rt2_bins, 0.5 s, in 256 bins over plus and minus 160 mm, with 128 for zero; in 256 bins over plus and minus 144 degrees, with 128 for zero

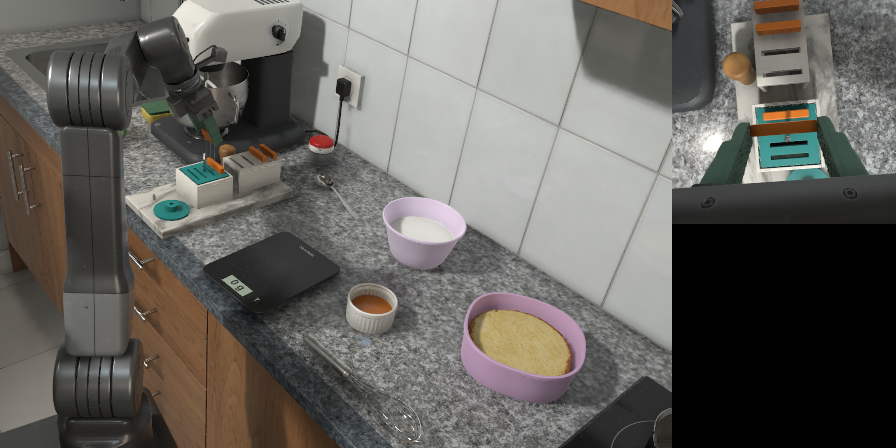R 410 415 169, 41 6 -91, 14 -99 0, 55. Base. Camera -104 -773 808, 49 68 -55, 84 -53 11

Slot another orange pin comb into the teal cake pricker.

0 125 128 116 128 128 128 141 128 128 128
